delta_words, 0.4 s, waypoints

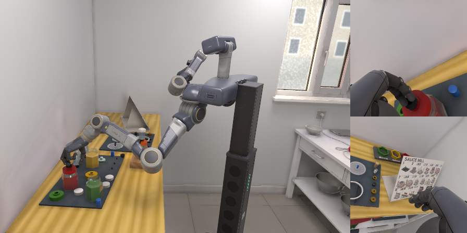R 65 338 1769, 0 100 0, -85 0 52, 96, tips 15 -12 123, 21 106 124, 4 106 125, -13 107 122, -28 104 102. L -436 602 1122, -4 100 -1, 97 4 24, 34, tips 15 -21 124, 23 -71 125, 6 -70 124, -10 -41 66, -22 -39 59. Base. Camera 739, 2 30 95, 100 -6 0

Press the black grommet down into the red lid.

R left 4 near 2 tipaway 0 L left 5 up 13 away 16 ccw 3 tipright 2 open 12t500503500i500493501m501490502l500500500 B500500500
